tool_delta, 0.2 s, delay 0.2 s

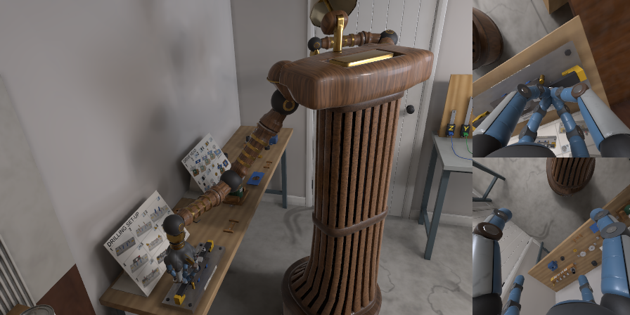R 424 664 2077, 0 100 0, -94 1 33, 195, tips 0 -110 179, 109 0 179, 0 109 179, -109 0 179. L -313 1105 1068, 0 100 0, -5 0 -100, 2, tips 0 11 175, 13 -2 176, -1 -11 176, -12 1 176. Base. Camera 1195, -4 46 89, 100 8 0

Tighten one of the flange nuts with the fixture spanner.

R501500500 L500501501500500500498t500496498i490502494m501509494r511499494 B500500500
